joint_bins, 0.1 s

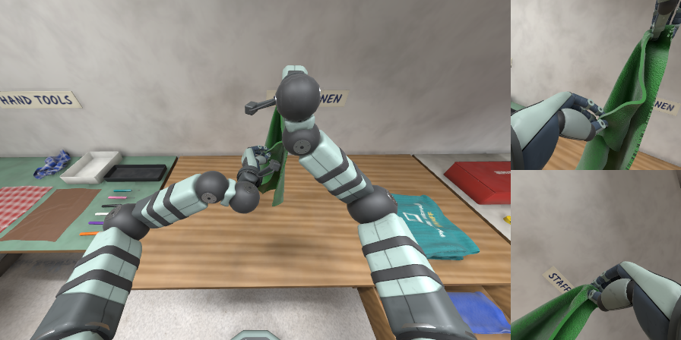R joints 86 12 130 96 -37 99 -167, 614 -85 1374, 69 -12 -72, 71 -10 70, 0, tips 12 39 102, 15 51 106, 2 48 105, -11 43 102. L joints 77 21 116 114 50 81 1, 574 -37 1206, 67 -67 -34, -74 -62 -24, 0, tips 16 -36 103, 22 -47 105, 3 -46 104, -11 -41 102. Torso joints 794. Base. Head 0 42. Camera 140 -1 1534, 74 0 -67, 0 -100 0

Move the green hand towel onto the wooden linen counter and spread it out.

126 128 130 127 129 128 125 0 128 128 128 128 128 128 128 128 128 128 128 128 142 133 115 126 140 118 144 0 128 128 128 128 128 128 128 128 128 128 128 128 130 128 128 128 128 128
